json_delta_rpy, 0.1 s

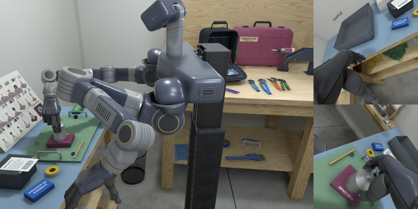R 549 -149 104, 0 0 -100, -21 98 0, 59, tips 15 10 124, 24 84 126, 7 84 126, -10 41 66, -22 39 60. L 296 407 182, 0 0 -100, -100 0 0, 96, tips 15 12 123, 21 -106 124, 4 -106 125, -13 -107 122, -28 -104 102. Base. Camera 180 924 699, -8 -90 -42, -100 9 1

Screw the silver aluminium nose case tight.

{"right": {"grip": 0.59, "thumb": {"thumb_x": 0.0, "thumb_y": 3.0, "thumb_z": 0.0}, "index": {"index_x": 0.0, "index_y": -2.2, "index_z": -0.5}, "middle": {"middle_x": 0.0, "middle_y": -3.0, "middle_z": -0.5}}}
